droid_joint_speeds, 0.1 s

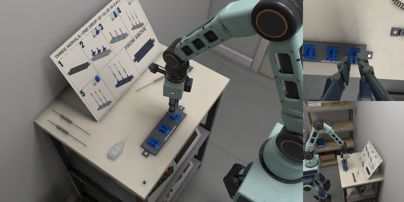R joints 3 23 0 124 0 34 -21, 419 -15 70, -1 0 -100, 33 -95 0, 19. Torso joints 389. Base. Camera 111 557 1084, 32 -45 -83, -82 -57 0

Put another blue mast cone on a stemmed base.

[0.00, 0.00, 0.00, 0.00, 0.00, 0.00, 0.00, 0.81, 0.000, 0.000, 0.000, 0.00]
